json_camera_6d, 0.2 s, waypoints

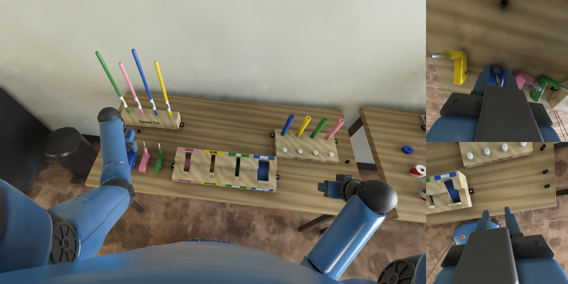R 387 154 707, 4 13 99, 99 9 -5, 34. L -373 27 949, 0 52 85, 99 10 -6, 34. Base. Camera 872, 0 -52 -85
{"right": {"position": [0.387, 0.154, 0.707], "rotation": [0.100, -0.987, 0.126, 0.994, 0.094, -0.053], "gripper": 0.034}, "left": {"position": [-0.373, 0.027, 0.949], "rotation": [0.114, -0.848, 0.517, 0.994, 0.096, -0.061], "gripper": 0.034}, "base": [0.000, 0.000, 0.000]}

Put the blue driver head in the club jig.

{"right": {"position": [0.387, 0.154, 0.706], "rotation": [0.101, -0.986, 0.133, 0.994, 0.094, -0.057], "gripper": 0.034}, "left": {"position": [-0.373, 0.027, 0.949], "rotation": [0.114, -0.848, 0.518, 0.994, 0.097, -0.059], "gripper": 0.000}, "base": [0.000, 0.000, 0.000]}
